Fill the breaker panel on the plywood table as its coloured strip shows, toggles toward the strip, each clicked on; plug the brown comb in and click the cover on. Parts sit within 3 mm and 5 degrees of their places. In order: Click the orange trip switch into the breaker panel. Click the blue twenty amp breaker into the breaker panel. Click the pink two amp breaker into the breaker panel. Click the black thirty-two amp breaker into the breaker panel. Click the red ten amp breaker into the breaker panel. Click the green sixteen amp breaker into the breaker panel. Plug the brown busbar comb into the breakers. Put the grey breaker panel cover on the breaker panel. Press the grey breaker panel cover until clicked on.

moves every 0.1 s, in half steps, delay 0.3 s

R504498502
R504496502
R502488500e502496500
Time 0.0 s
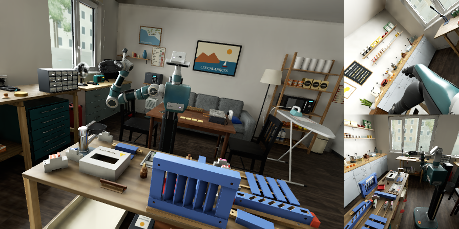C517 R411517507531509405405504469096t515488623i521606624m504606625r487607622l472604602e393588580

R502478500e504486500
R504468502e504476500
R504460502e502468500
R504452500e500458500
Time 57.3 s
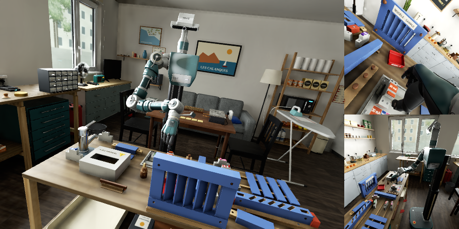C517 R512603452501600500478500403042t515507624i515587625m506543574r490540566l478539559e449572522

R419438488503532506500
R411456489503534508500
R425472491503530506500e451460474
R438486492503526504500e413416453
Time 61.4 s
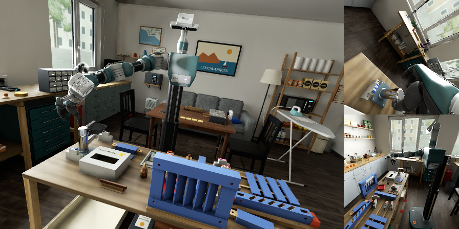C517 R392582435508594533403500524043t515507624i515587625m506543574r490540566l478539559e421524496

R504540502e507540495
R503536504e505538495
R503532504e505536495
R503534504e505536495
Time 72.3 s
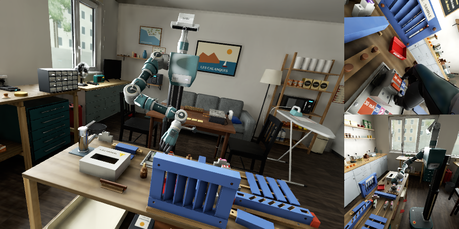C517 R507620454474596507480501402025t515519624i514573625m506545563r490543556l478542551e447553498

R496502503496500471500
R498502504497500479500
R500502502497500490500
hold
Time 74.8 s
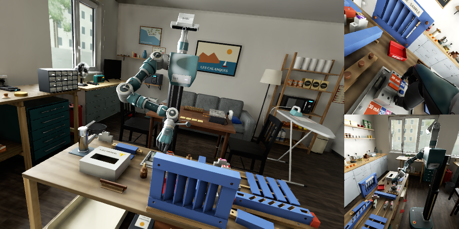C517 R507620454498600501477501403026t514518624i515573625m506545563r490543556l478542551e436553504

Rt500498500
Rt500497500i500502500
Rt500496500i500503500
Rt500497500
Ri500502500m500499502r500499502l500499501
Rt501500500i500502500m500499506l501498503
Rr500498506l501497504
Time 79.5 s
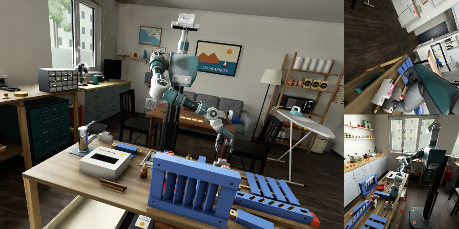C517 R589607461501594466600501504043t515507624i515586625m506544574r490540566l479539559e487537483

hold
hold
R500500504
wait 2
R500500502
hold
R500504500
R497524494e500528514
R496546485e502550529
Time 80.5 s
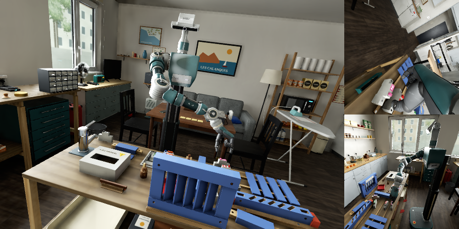C517 R589607461501594466600500505043t515507624i515586625m506544574r490540566l479539559e486537483

R496556487e506556535
R499552494e510546533
R498540500e509534525
R500524502e506522517
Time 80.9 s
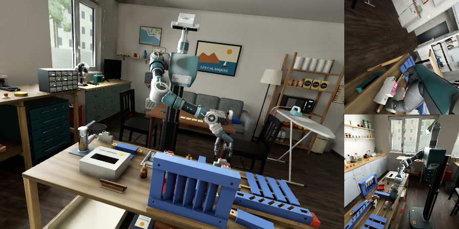C517 R589614459501594466600500505043t515507624i515586625m506544574r490540566l479539559e487542486

R500510502e503512508
R500504502
hold
Rt500504500i500496500
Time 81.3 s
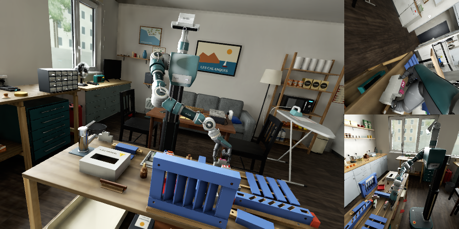C517 R589622458501594466600500505043t515507624i515586625m506544574r490540566l479539559e488550492

Rt500509500i500490500
Rt500513500i500487500
Rt500511500i500488500
Rt500509500i501501500
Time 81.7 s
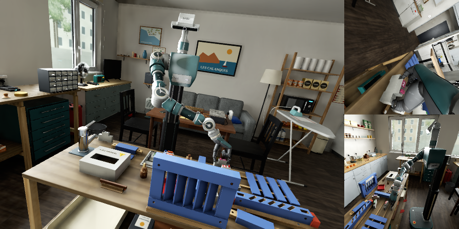C517 R589622458501594466600500505040t515509624i515584625m506544574r490540566l479539559e488551492

Rt500499500i501498500
Rt500505499i501490498m500500498r500501498l500500499
Rt501510498i502482497m500500497r500500497l501500497
Rt501515497i501483496m500500497r500500497
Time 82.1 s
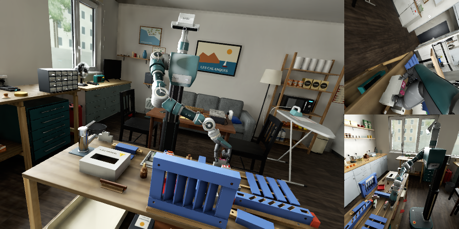C517 R589622458501594466600500505026t515519624i515577625m506544574r490540566l479539559e488551492

Rt502518497i502483497m500500497r500500497l501501497
Rm500500497r500500497
Rm500500497r500500497l500500498
Rm500500497r500500497l500500498
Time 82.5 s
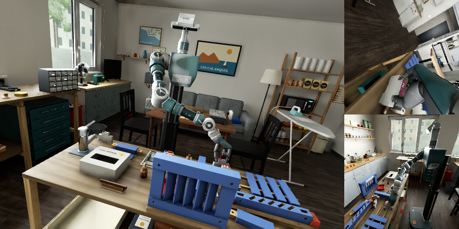C517 R589622458501594466600500505025t515518624i515572625m506544571r490540563l479539557e488551492

R500494502
R500470502m500500497r500501498l500501498
R500442502
R500412502i501483496m500500497r499501498l500501498
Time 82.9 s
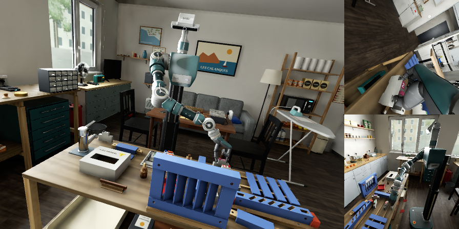C517 R589622458501594466600500505025t516518624i516572626m506544567r490540559l479540554e488551492

R496394503500502500500
R485386504500508500500
R473392503500516500500m500501499r500502499
R457406503500526500500e460470479
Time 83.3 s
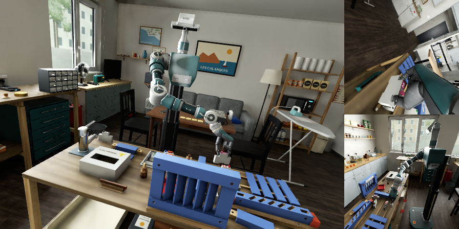C517 R589608458501594466600500504025t516518624i515572625m506544564r490541557l478541552e485547489

R443424501500534500500
R437446500500538500500
R436466500500540502500
R436484500500540502500
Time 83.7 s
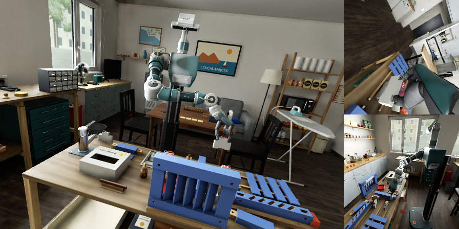C517 R581586458497594466599500490026t516518624i515572625m506545563r490543556l478541551e478540484

R437492500500540500500
R437498500500538500500
R437500500500538502500
R436502500502540502500
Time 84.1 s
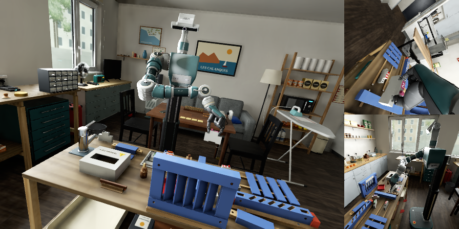C517 R567580458487594468592500462026t516518624i515572625m506545563r490543556l478541551e469540484

R437500500502540500500e473506509
R438500498500540500500
R438500498500538502500
R437500500500538502500
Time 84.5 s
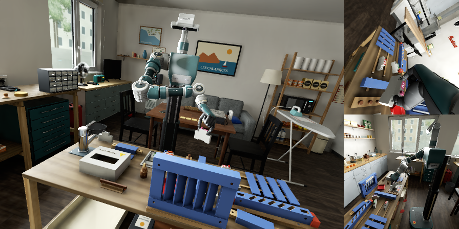C517 R553580458479594474577500437026t516518624i515572625m506545563r490543556l478541551e462544487

R437500500500540502500
R438500498500540502500
R436500498500538502500
R438498498500538500500e474504511
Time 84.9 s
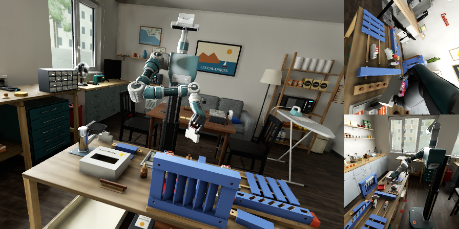C517 R538580457472594481556500417026t516518624i515572625m506545563r490543556l478541551e456546489

R437500500500540500500e476502511
R438504498500540502500
R436510498500540502500
R436524498500538500500
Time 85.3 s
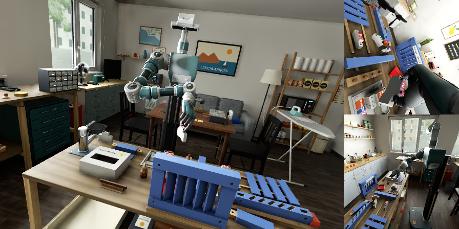C517 R524580457468594490530500405026t516518624i515572625m506545563r490543556l478541551e451548492

R436538498500538500500
R442562499500536502500
R448582500500532502500e480524532
R464600500500524500500e486526531
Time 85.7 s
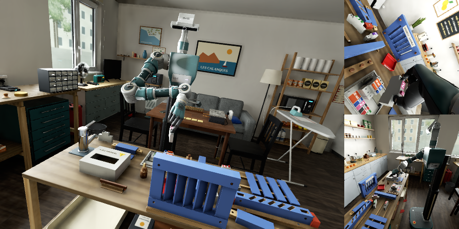C517 R510584456467594499502500400026t516518624i515572625m506545563r490543556l478541551e445550496

R478602499500514500500t500517497e497526528
R492580501500506500500
R500548502
R502520502
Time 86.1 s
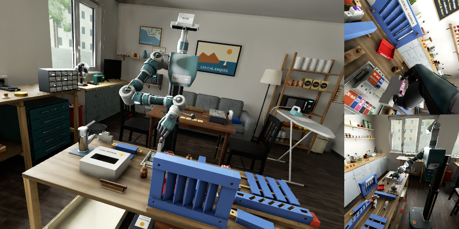C517 R500602456467594507480500402026t516518624i515572625m506545563r490543556l478541551e441556503

hold
hold
hold
hold
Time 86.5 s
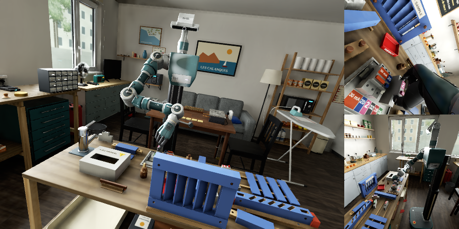C517 R499612456467594507479500402026t515518624i515572625m506545563r490543556l478541551e442559507

hold
hold
R504498500
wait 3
R514516498500502502500
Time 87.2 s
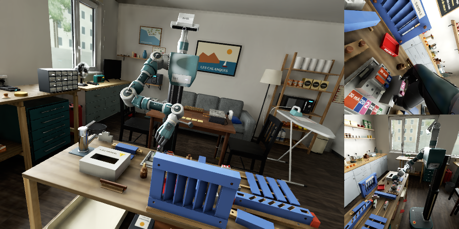C517 R499612456467594507479500402026t515518624i515572625m506545563r490543556l478541551e442559507

R525532495501504504500
R525534495
R514524498
R506518501
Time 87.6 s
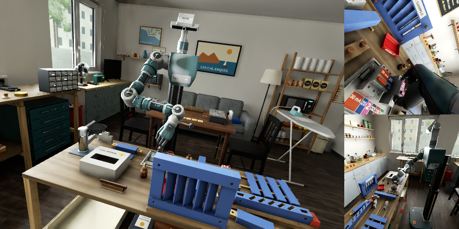C517 R501614455467594508478500402026t515518624i515572625m506545563r490543556l478541551e443560506

R504516502
R504510502
hold
R502500502499500496500
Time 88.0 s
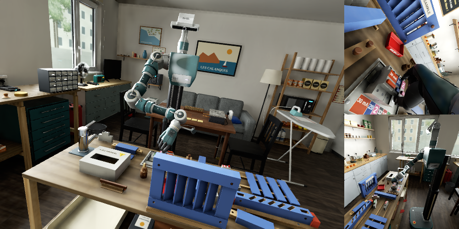C517 R503619454466594509477501403026t515518624i515572625m506545563r490543556l478541551e448562506

R502500502497500490500
R500500504496500481500
R498500504495500475500e460496517
R498500504493500473500
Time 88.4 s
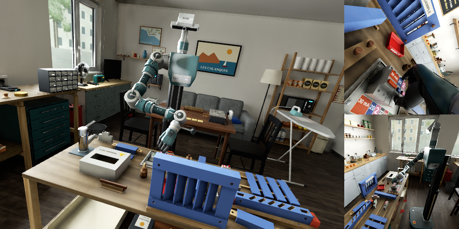C517 R503620454468594508477500403026t514518624i514572625m506545563r490543556l478541551e448562507

R498500504493500473500
R498500504493500473500
R498500504493500473500t503517497
R500500504494498481500
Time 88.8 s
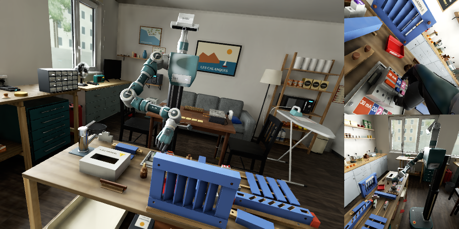C517 R503620455484599504477501403026t514518624i514572625m506545563r490543556l478541551e441562510

hold
hold
hold
hold
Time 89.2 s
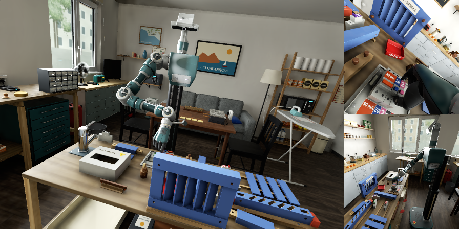C517 R503620455500600500478500403026t515518624i514572625m506545563r490543556l478541551e434562516

R502502502500502500500
R502504502
R502510502
R502520502
R501530504500500502500
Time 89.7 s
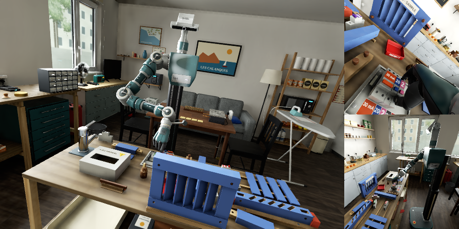C517 R503620455500600500477500403026t514518624i514572625m506545563r490543556l478541551e434562516

R501538504
R501538504
R501536504
R501520504e496500501
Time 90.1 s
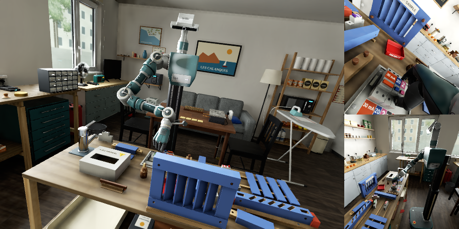C517 R503621455500600499477499403026t514517624i514571625m506545563r490543556l478541551e434562516

R501504504
R501498504
R501496504
hold
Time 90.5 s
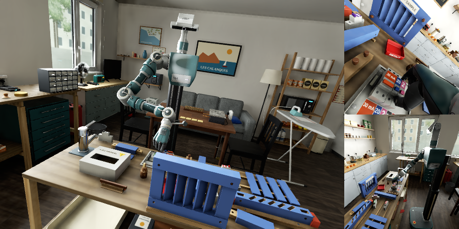C517 R503621455499600500477500403026t514517624i514571625m506545563r490543556l478541551e435562516

Rt501513498i502488497
Rt500504499i500495499
Rt500499500i499500500
Rt500498500i500501500
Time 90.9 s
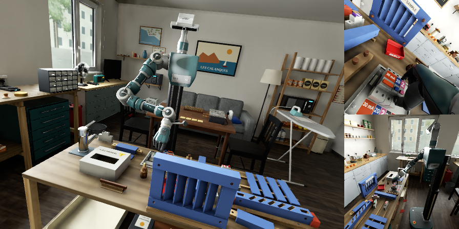C517 R503620455499600500477500403026t514518624i515572625m506545563r490543556l478541551e434562515

Rt500498500i500501500
Rt500497500i500501500
Rt500496500i500506500m500499502r500499501l500499501
Rt501498500i501507500m500499506r500499502l500499504
Rt501500500i501505500r500498506l500499503
Ri501501500m500500506r500499504l501499506
Rm500500506r500497504
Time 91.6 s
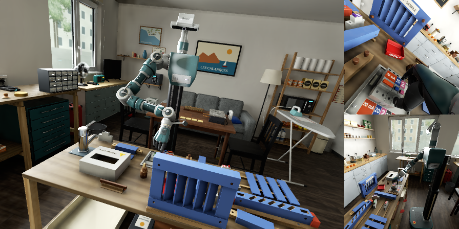C517 R503620455499600500477500403032t514513624i514576625m506545563r490543556l478541551e434562516

Rr500498503l501499504
Rm500500503r500499503
hold
hold
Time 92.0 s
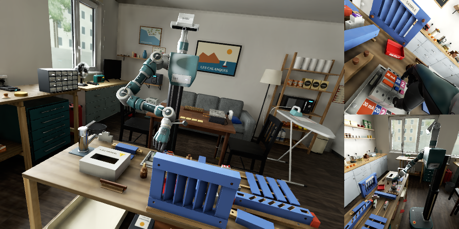C517 R503620455499600500477500403034t515513624i515581625m506544571r490540562l479540558e434562516

R502472502t500494500i500505500r500501501
R504442502500498500500i500506500r500501501
R507420507500490502500r500501501
R511418511501480504500e481468477
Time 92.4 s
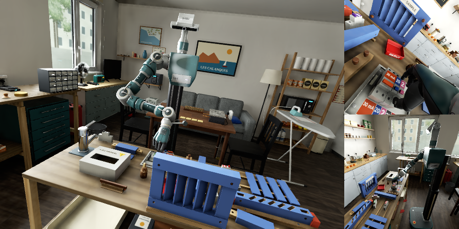C517 R503620455499600500477500403034t515513624i515581625m506544574r490539565l479539559e434562516

R512434516501472506500e479466477
R516458518501466508500
R516478520501462508500
R518486520499462508500
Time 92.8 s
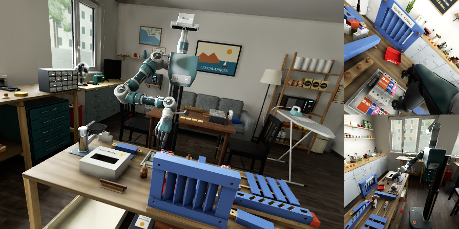C517 R504604456497600500487500401043t515507624i515586625m506544574r490540566l479539559e431557513

R516494520499462508500
R517498522499462508500
R516498520499462508500
R516498520497462508500
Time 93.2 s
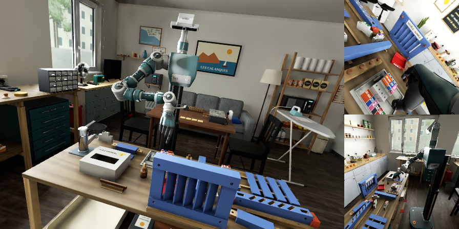C517 R507599460492600498514500401043t515507624i515586625m506544574r490540566l479539559e428553510

R516500520497464508500e484480496
R517500522497464506500e487480494
R516498520497462506500e486480496
R515500522495462505500e486484498
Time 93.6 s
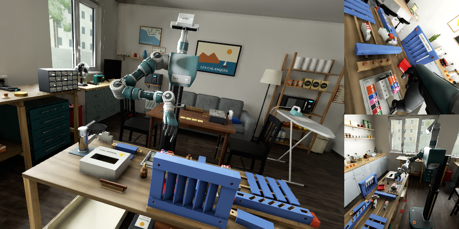C517 R509599464487599494541500409043t515507624i515586625m506544574r490540566l479539559e425550510

R515500522495464505500
R515500522495464505500
R514500520495462505500
R514500520493462505500
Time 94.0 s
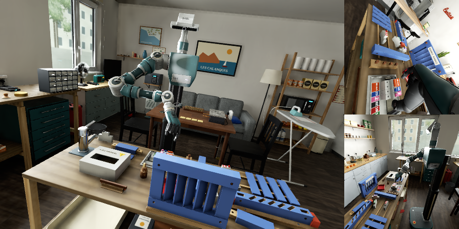C517 R512599468485598487564500423043t515507624i515586625m506544574r490540566l479539559e422546509

R515500522493464505500
R515502522493464505500
R513502522494462503500
R513504522494462503500
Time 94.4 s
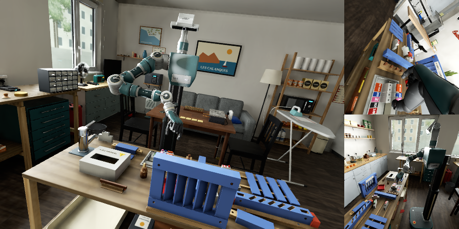C517 R515599471485597479583500444043t515507624i515586625m506544574r490540566l479539559e420543508

R513504522494462503500e493476491
R514508520494464501500e495476489
R510512515496474501500
R507512511498484500500
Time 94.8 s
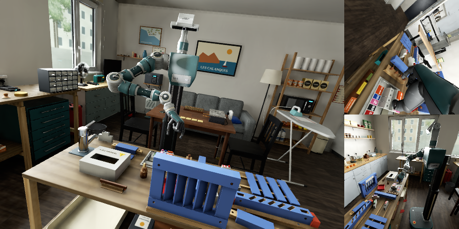C517 R518600475490595470595501469043t515507624i515586625m506544574r490540566l479539559e419540507

R505508507
hold
hold
hold
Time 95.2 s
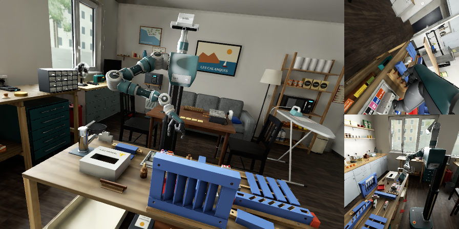C517 R519602478495594466599500486043t515507624i515586625m506544574r490540566l479539559e418537506

B500499500
B499495500
B498489500
B496483500
B495477500
B494472500
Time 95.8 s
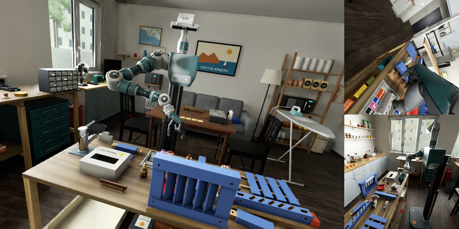C517 R519602478495594467599500486043t515507624i515586625m506544574r490540566l479539559e418537506

B494467500
B493463500
B492459500
B491455501
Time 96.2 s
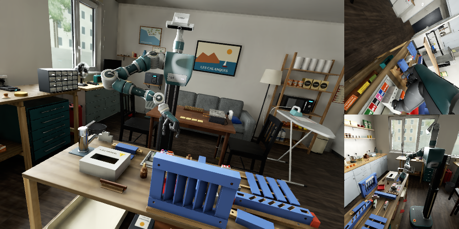C517 R510602480495594466599500486043t515507624i515586625m506544574r490540566l479539559e408537508

B490452501
B490450500
B490448500
B489446500
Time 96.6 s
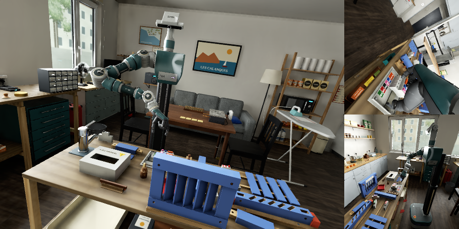C517 R493602484495594467599500486043t515507624i515586625m506544574r490540566l479539559e391537512

B489445500
B489445500
B489446500
B489447500
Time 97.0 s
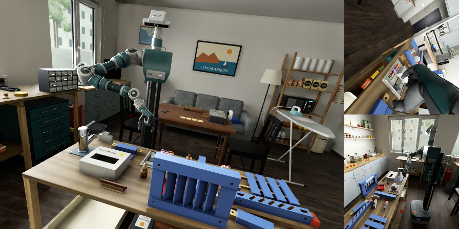C517 R471602488495594467599500486043t515507624i515586625m506544574r490540566l479539559e369537516

B490449500
B490451500
B491454500
B491458500
